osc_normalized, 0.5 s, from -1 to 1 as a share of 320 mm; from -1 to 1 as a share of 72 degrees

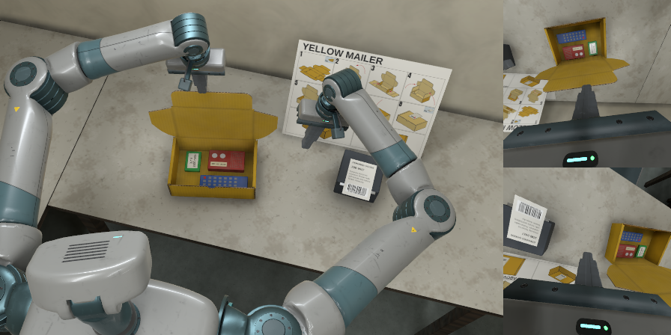R 657 -259 172, -3 21 -98, -13 97 21, 0. L 685 22 317, 21 3 -98, -13 99 0, 0. Base. Camera -73 -227 1396, 46 7 -89, 17 -99 1

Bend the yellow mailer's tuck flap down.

[0.000, 0.000, 0.000, 0.000, 0.000, 0.000, 1.00, -0.034, -0.009, -0.043, 0.000, 0.000, 0.000, 1.00, 0.000, 0.000, 0.000]
